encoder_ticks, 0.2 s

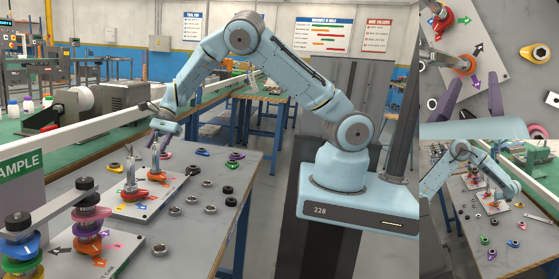R joints 70 48 -33 97 57 76 29, 167 -578 103, 62 -18 -76, -28 -96 0, 46. Torso joints 495. Camera 1038 -144 404, -93 -26 -27, -28 96 6
2846,2596,1676,3148,2700,2913,2381,46,495

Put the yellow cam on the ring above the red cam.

2882,2668,1682,2995,2661,2962,2435,46,495
